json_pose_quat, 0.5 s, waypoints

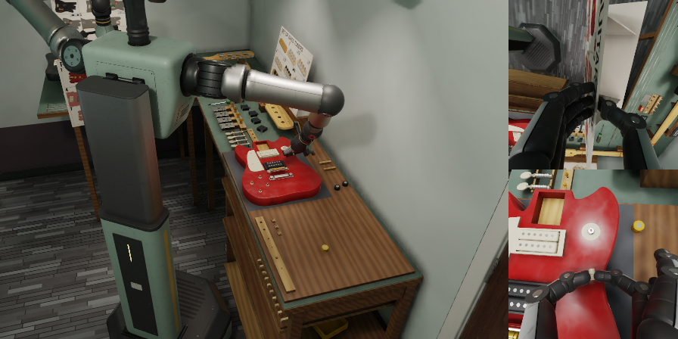R 491 -404 70, 40 39 -83, 70 -71 0, 3, tips 0 -13 129, 23 91 138, 0 8 131, -23 92 138. L 433 412 402, 6 5 -100, 72 69 8, 0, tips 0 9 144, 23 -6 146, 0 -6 146, -23 -6 146. Base. Camera -1059 -747 1122, 77 26 -59, 33 -94 2
{"right": {"position": [0.491, -0.404, 0.070], "rotation": [0.108, -0.886, -0.362, -0.270], "gripper": 0.003, "thumb": [0.000, -0.013, 0.129], "index": [0.023, 0.091, 0.138], "middle": [0.000, 0.008, 0.131], "ring": [-0.023, 0.092, 0.138]}, "left": {"position": [0.433, 0.412, 0.402], "rotation": [0.015, 0.389, 0.920, 0.035], "gripper": 0.000, "thumb": [0.000, 0.009, 0.144], "index": [0.023, -0.006, 0.146], "middle": [0.000, -0.006, 0.146], "ring": [-0.023, -0.006, 0.146]}, "base": [0.000, 0.000, 0.000]}

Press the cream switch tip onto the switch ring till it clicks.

{"right": {"position": [0.494, -0.404, 0.068], "rotation": [-0.053, -0.887, -0.449, 0.095], "gripper": 0.000, "thumb": [0.000, -0.009, 0.127], "index": [0.023, 0.082, 0.143], "middle": [0.000, 0.002, 0.128], "ring": [-0.023, 0.084, 0.142]}, "left": {"position": [0.434, 0.413, 0.402], "thumb": [0.000, -0.013, 0.131], "index": [0.023, 0.007, 0.139], "middle": [0.000, 0.009, 0.138], "ring": [-0.023, 0.007, 0.139]}}
